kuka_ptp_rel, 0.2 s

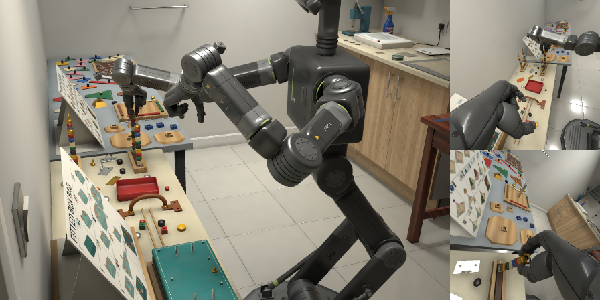R joints 72 8 -13 35 -23 -113 96, 609 -366 184, 0 0 -100, -30 -95 0, 14, tips 14 32 124, 24 60 126, 6 62 125, -10 42 56, -22 42 51. L joints 74 52 -39 99 103 -91 15, 430 203 375, -27 -28 -92, -76 65 2, 29, tips 15 -16 124, 15 -78 125, 6 -44 74, -10 -41 66, -22 -39 59. Torso joints 345. Base. Camera 525 1438 826, -14 -90 -41, -99 15 1

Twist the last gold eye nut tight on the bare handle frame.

R: PTP_REL {A1 0.00, A2 -0.01, A3 -0.08, A4 0.01, A5 0.01, A6 0.09, A7 -0.15}
R: GRIP(0.3)
R: SET_thumb({thumb_x -1.5, thumb_y -10.0, thumb_z 3.2})
R: SET_index({index_x 1.0, index_y 4.7, index_z 1.6})
R: SET_middle({middle_x 0.3, middle_y 3.7, middle_z 1.6})
L: GRIP(29.5)
